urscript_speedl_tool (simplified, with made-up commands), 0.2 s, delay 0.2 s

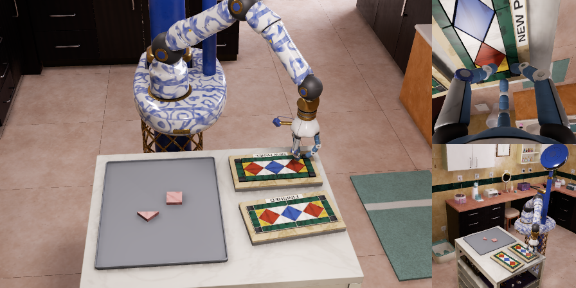R 294 1123 1416, 0 100 0, 61 0 79, 28, tips 0 -22 147, 19 11 147, -19 11 147. Base. Camera 2001, 1 61 79, 100 -1 0

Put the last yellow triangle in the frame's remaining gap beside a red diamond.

speedl(in_tool([0.060, -0.153, -0.189, -0.04, 0.01, -0.05]), a=5)
rq_move(156)
set_thumb([0.000, 0.000, 0.000])
set_index([0.000, 0.000, 0.000])
set_middle([0.000, 0.000, 0.000])
set_base([0.000, 0.000, 0.00])
